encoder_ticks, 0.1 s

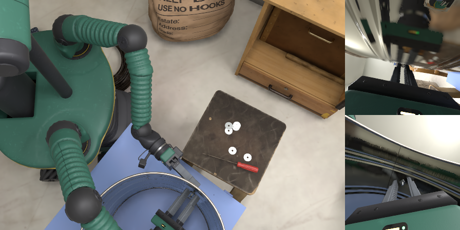R joints 66 49 8 94 70 97 4, 470 -406 803, 65 76 0, 64 -54 54, 32. L joints -23 58 45 100 3 -60 -130, 486 -372 802, 67 -75 -1, 2 3 -100, 13. Torso joints 355. Base. Camera 403 -496 2012, 2 29 -96, 100 -5 0
2796,2607,2144,3123,2848,3147,2089,32,1791,2703,2565,3191,2080,1366,565,13,355,0,0,2048

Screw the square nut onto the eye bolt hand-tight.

2820,2614,2178,3122,2833,3133,1768,32,1791,2702,2565,3191,2079,1368,564,1,355,0,0,2048
